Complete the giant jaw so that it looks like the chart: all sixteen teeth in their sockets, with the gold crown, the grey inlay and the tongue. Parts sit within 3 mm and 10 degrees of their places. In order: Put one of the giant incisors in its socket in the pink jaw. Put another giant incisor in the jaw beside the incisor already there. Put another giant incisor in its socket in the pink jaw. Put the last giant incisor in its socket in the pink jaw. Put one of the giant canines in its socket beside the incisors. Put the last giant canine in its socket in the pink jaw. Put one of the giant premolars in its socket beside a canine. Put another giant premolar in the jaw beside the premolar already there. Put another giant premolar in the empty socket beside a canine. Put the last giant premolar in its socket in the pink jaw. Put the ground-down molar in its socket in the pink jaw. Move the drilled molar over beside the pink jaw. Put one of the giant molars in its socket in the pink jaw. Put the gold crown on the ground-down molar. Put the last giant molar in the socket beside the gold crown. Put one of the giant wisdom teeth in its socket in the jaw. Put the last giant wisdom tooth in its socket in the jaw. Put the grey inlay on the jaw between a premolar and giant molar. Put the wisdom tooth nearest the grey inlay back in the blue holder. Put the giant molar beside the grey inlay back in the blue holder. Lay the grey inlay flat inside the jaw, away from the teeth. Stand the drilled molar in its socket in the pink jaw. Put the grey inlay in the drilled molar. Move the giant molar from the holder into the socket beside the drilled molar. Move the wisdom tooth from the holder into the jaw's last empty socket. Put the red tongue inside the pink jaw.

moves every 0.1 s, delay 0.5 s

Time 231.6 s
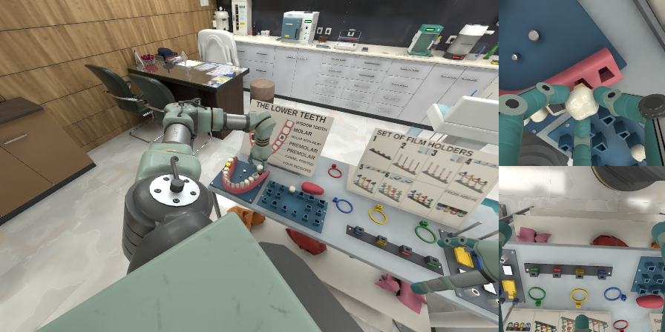C545 R603594265500600500443500582142t500418647i571541647m429541647e626545200 L515640386500600501564500577027t500521646i520489646m482490646e449564364 E554546

L500508498
L500504498
hold
hold
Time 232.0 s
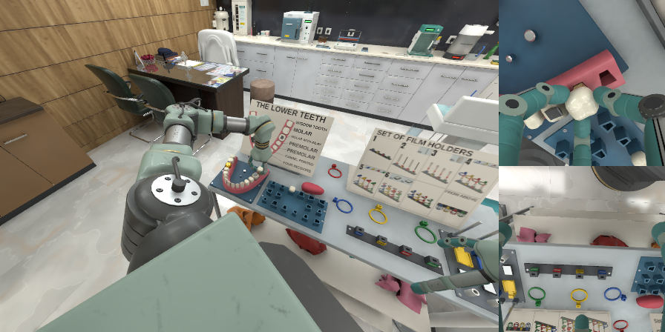C545 R603594265500600500443500582142t500418647i571541647m429541647e626545200 L515643386501600502563498578027t500521645i520489646m482490646e449565364 E554546

hold
Lt500493498i489504496m510505496
Lt500498499i496502499m503502499
Lt500501500i501500500m499500500
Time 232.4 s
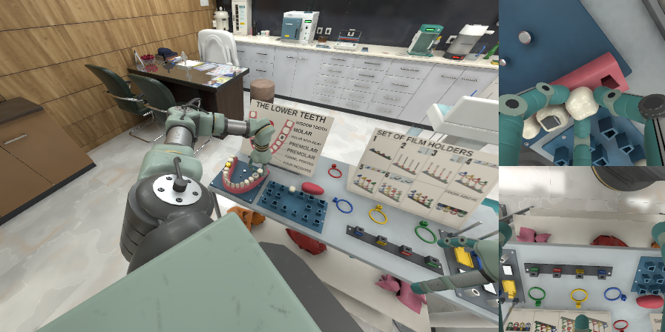C545 R603594265500600500443500582142t500418647i571541647m429541647e626545200 L515646386501600502563498577027t500521645i520489646m482490646e450566364 E554546

Lt500502500i502499500m498499500
Lt500503500i503498500m497498500
hold
Li501499500
Lt500501500m498498500
Lt500502500i500499500
L499497499m498499500
L499493499i501499500
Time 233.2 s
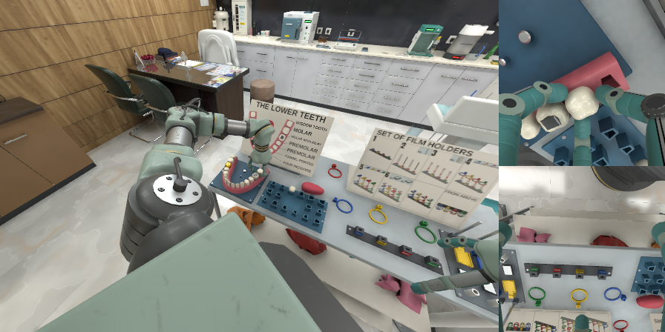C545 R603594265500600500443500582142t500418647i571541647m429541647e626545200 L515646386501600502563498577033t500524646i523488646m479488646e450567364 E554546

L501480498500499500500
L505467495500497500500
L519461487500489500500
L534464477499480500500
L548476468499473500500
L555486463499468500500e547510507
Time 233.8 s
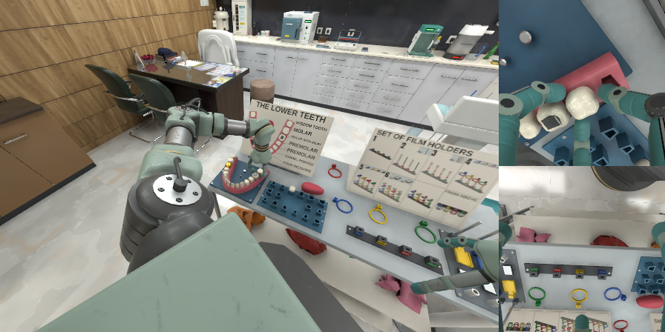C545 R603594265500600500443500582142t500418647i571541647m429541647e626545200 L515646386501600502563498578039t500527646i524486646m476487646e450566364 E554546

L558494461499467500500e553514505
L558499461499466500500e556514503
L555506463499467500500e556520499
L550514466499470500500
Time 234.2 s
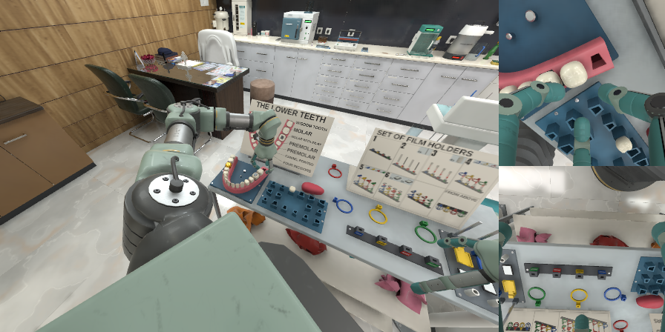C545 R603594265500600500443500582142t500418647i571541647m429541647e627545200 L521635382501600501553498585039t500527646i524486646m476486646e451564365 E554546

L536527475500478500500
L523536483500487500500
L510539491500494500500
L503534496
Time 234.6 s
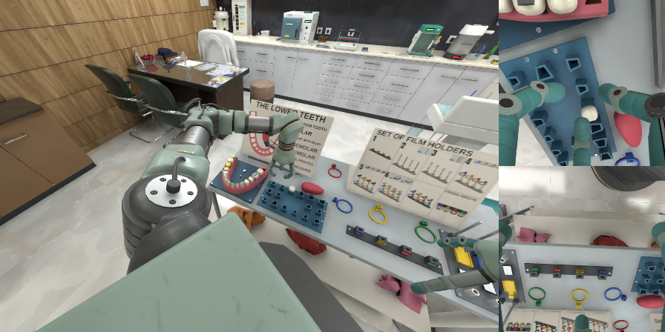C545 R603594265500600500443500582142t500418647i571541647m429541647e626545200 L538634371500600500521500598039t500527646i524486646m476487646e465567366 E554546

L500522498
hold
hold
hold
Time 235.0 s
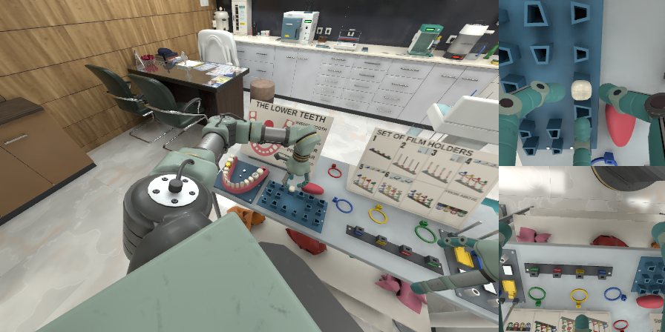C545 R602594266500600500443500582142t500418647i571541647m429541647e626545200 L549642364500600500498500600039t500527646i524486646m476487646e478574365 E554546

hold
Lt500497500i497502500m504502500
hold
Lt500497500i496502500m504502500
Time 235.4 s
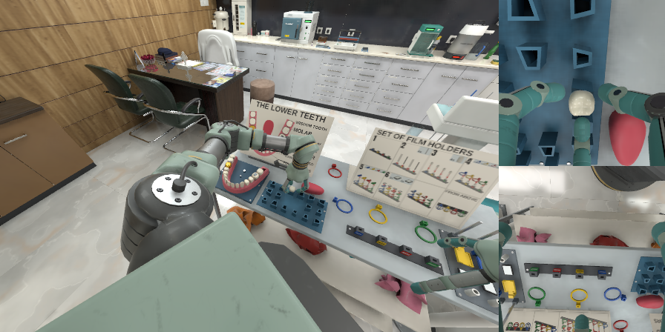C545 R602594265500600500443500582142t500418647i571541647m429541647e626545200 L550649363500600500496500600039t500527646i524486646m476487646e480579363 E554546

Lt500497501i496502500m504502500
Lt500497501i496502500m504502500
Lt500496500i496502500m504502500
Lt500495500i496502500m504502500
Lt500499500i500501500m501500500
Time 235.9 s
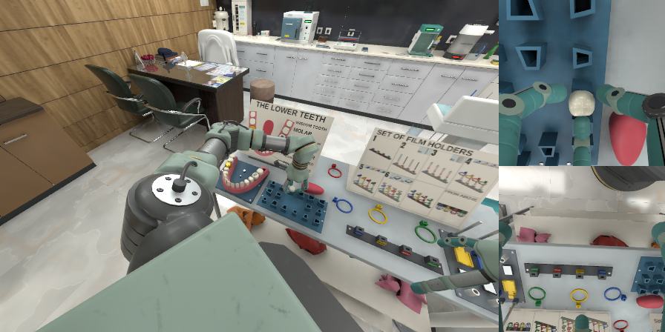C545 R602594265500600500443500582142t500418647i571541647m429541647e626545200 L550649363500600500497500600033t500525646i522487646m479488647e480580363 E554546

Lt500496498i495503497m506503497
Lt500492496i490506495m511507494
L499496499t500489495i486508493m514508492
L499481499m513508493
L497464501500497500500
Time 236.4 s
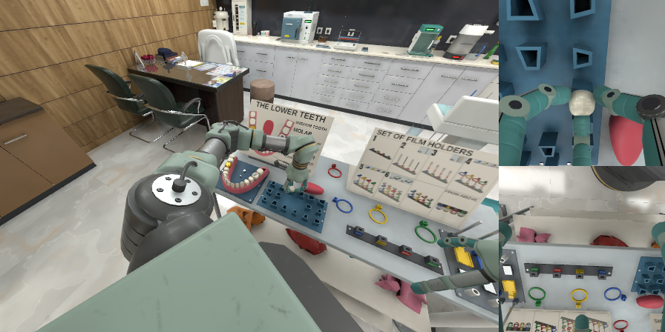C545 R602594265500600500443500582142t500418647i571541647m429541647e626545200 L550649363500600500497500600025t500521647i518489647m483490647e480580363 E554546

L488454510500485500500m512507494
L477456520500471500500i488507494
L467469530500458500500
L461482536500450500500
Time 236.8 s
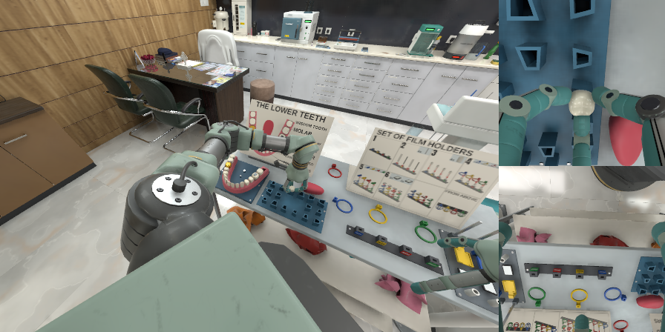C545 R602594265500600500443500582142t500418647i571541647m429541647e626545200 L550649363500600500497500600023t500520646i517490646m484491646e480580363 E554546

L458492538500447500500
L458497539500446500500
L458498538500447500500
L460499537501448500500
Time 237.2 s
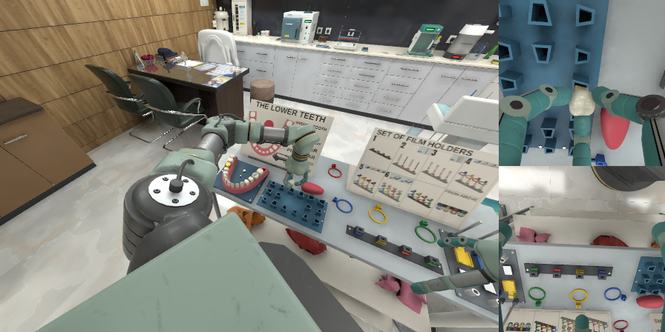C545 R602594265500600500443500582142t500418647i571541647m429541647e626545200 L547638366500600500485500599023t500520646i517490646m484491646e477574365 E554546

L463501533501453501500
L468505528501459501500
L476511521500469500500
L484516514500479500500
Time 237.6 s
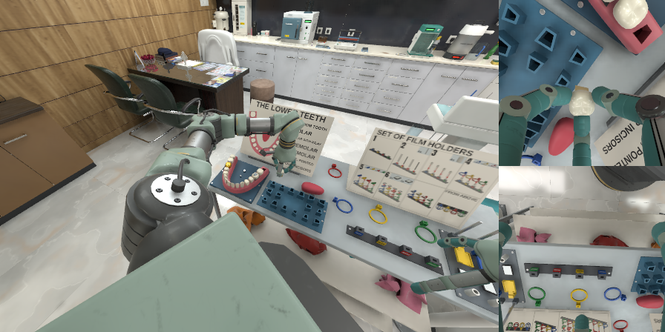C545 R603594265500600500443500582142t500418647i571541647m429541647e626545200 L536634377500600500436500577023t500520646i517490646m484491646e466572365 E554546

L491513508500488500500
hold
L498502500501498500500
hold
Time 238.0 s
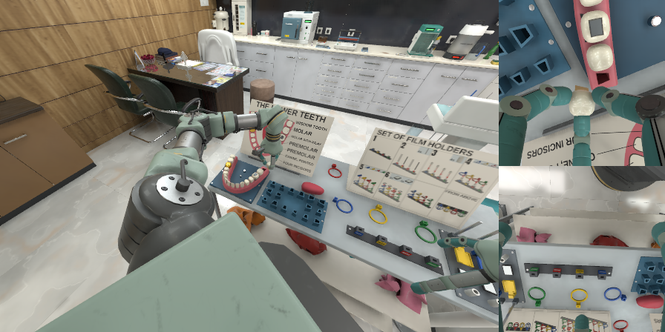C545 R603594265500600500443500582142t500418647i571541647m429541647e626545200 L524635388500600500406500535023t500520646i517490646m484491646e458572364 E554546

hold
hold
L500499499500499501500
L501501500499498503500
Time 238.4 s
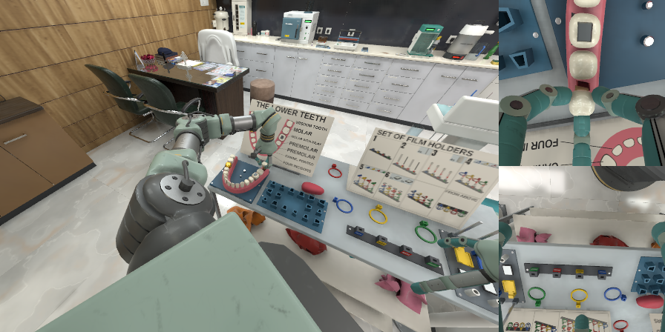C545 R603594265500600500443500582142t500418647i571541647m429541647e626545200 L520639392500600500401500516023t500520646i517490646m484491646e456573363 E554546

L501505500
L501510499
L500513498
L500514498
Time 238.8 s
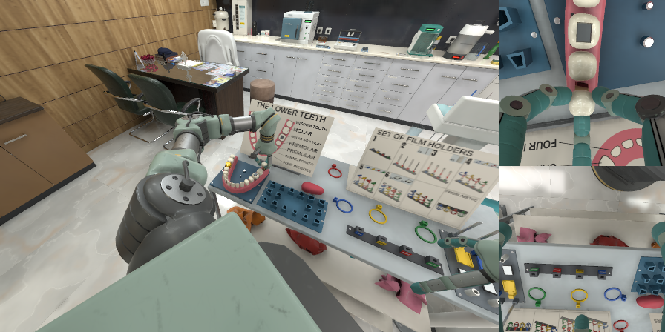C545 R603594265500600500443500582142t500418647i571541647m429541647e626545200 L520640393500600500401500516023t500520646i517490646m484491646e455574363 E554546

L499511498
L500508499
L500504499
hold
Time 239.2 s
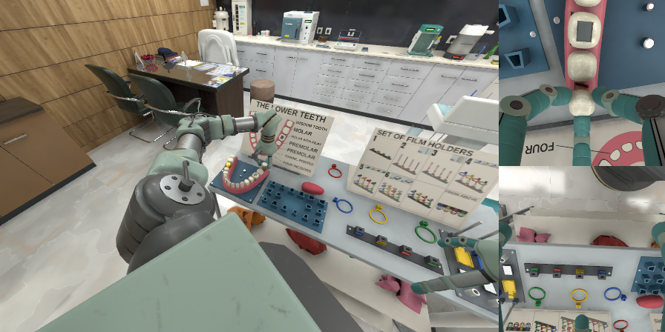C545 R603594265500600500443500582142t500418647i571541647m429541647e626545200 L520641393497600499401497514023t500520646i517490646m484491646e457574364 E554546

hold
hold
Lt500492497i490506496m509505496
L499497498t500497499i497502499m503502499
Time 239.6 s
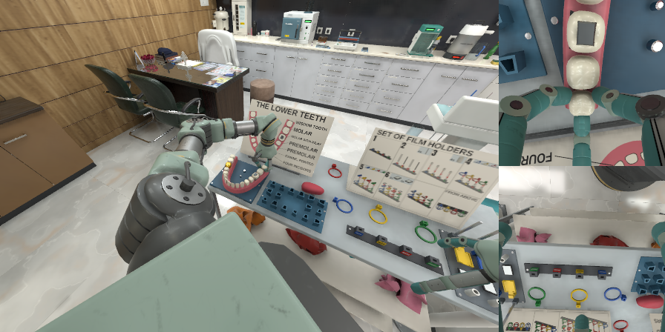C545 R603594265500600500443500582142t500418647i571541647m429541647e626545200 L520646393497600499401497514023t500520646i517490646m484491646e458576363 E554546

Lt500501500i501500500m499500500
L499496498t500502500i502499500m498499500
L500496499t500503500i503498500m497498500
L501493498500501500500t500504500i503498500m497498500
L506486496500507500500t500512500i510494500m489494500
L514479493500515500500t500519500i517490500m482490500
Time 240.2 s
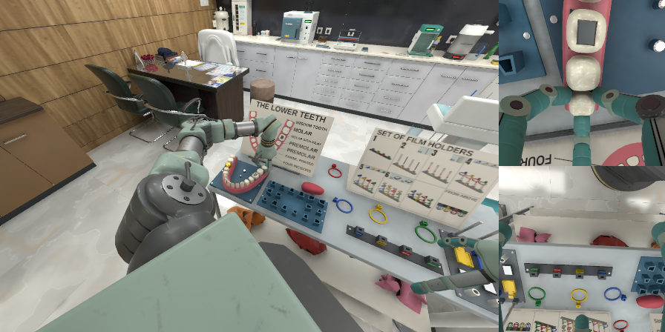C545 R603594265500600500443500582142t500418647i571541647m429541647e626545200 L520646393497600499401497514023t500520646i517490646m484491646e458577363 E554546

L526479488500527499500t500517500i516491500m483490500
L536483483499538499500
L543489480499545499500t500504500i505497500
L546492480499549499500
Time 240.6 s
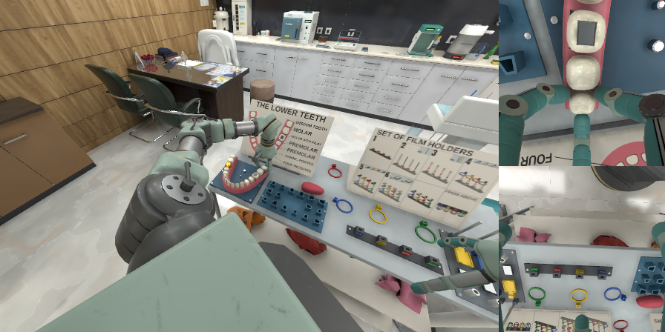C545 R603594265500600500443500582142t500418647i571541647m429541647e626545200 L520646393497600499401497514030t500524647i520488646m481489646e458576363 E554546

L547493480499550499500
L547494480500550499500
L546494479500550499500
L546494479500550499500
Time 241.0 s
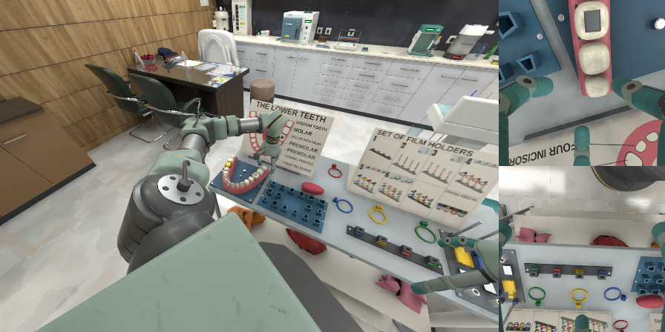C545 R603594265500600500443500582142t500418647i571541647m429541647e627545200 L526640390498600499407498536068t500543647i536479647m464479646e462574364 E554546

L546494479500550499500
L546494479500549499500
L542495481500545499500
L538495483500541499500
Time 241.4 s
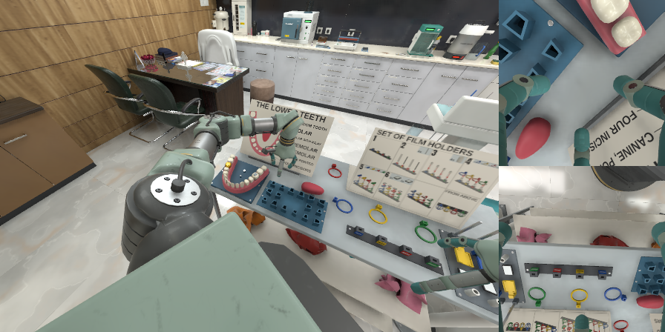C545 R603594265500600500443500582142t500418647i571541647m429541647e626545200 L540639384498600499438500578072t500544647i538478647m462478646e473574365 E554546

L531496486500534499500
L525496488500528499500
L516497491500518499500
hold
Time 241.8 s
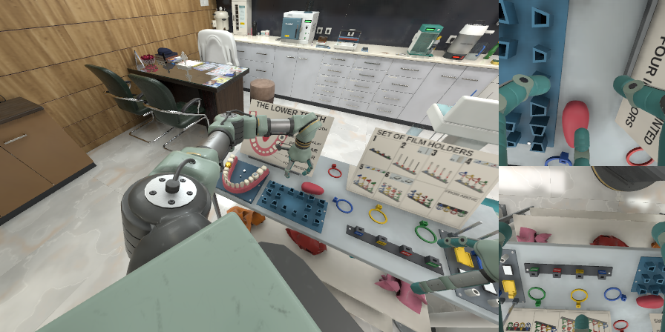C545 R602594265500600500443500582142t500418647i571541647m429541647e626545200 L555637378499600500486500599072t500544647i538478647m462478646e486572365 E554546

hold
hold
hold
L500502498500487500500t500499500
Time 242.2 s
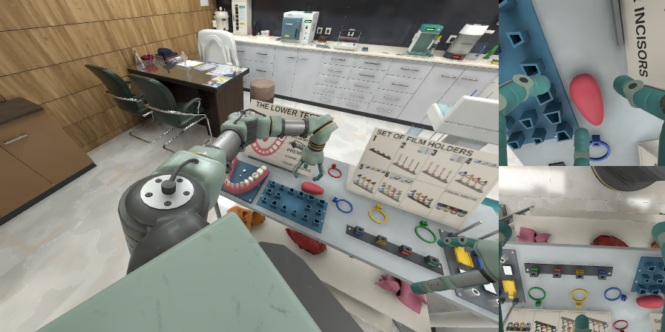C545 R602594265500600500443500582142t500418647i571541647m429541647e626545200 L565637374499600500526500597072t500544647i538478647m462478646e496570363 E554546

L501505497500473500500t500496499i495503499m505503499
L502509496500456500500t500498500i498501500m502501500
L503511495501444500500t500496499i494503499m505503499
L504513495500437500500t500500501i500500501m499500501
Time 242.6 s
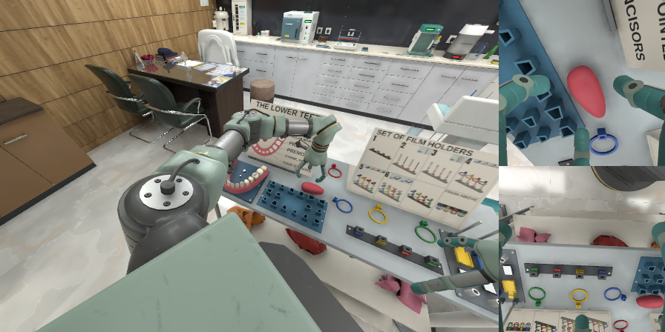C545 R602594265500600500443500582142t500418647i571541647m429541647e626545200 L568636373500600500534500594072t500544647i538478647m462478646e498570363 E554546

L504515495500434500500
L504517495500435500500
L503519495500437500500
L502522495500444500500e509518490
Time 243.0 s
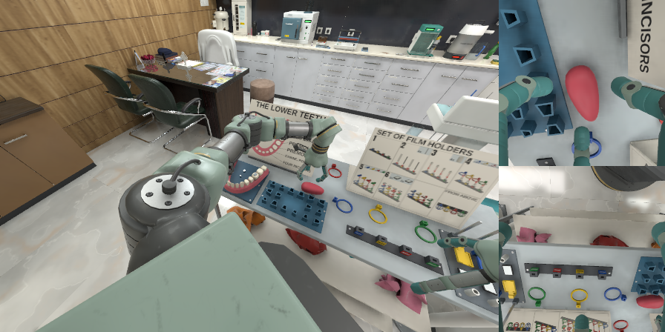C545 R602594265500600500443500582142t500418647i571541647m429541647e626545200 L568638372500600500507500600066t500541646i535479646m465480646e498572362 E554546

L502524496500453500500e509515491
L502526497500467500500e509511492
L501525498500479500500e509511492
L499518498501489500500
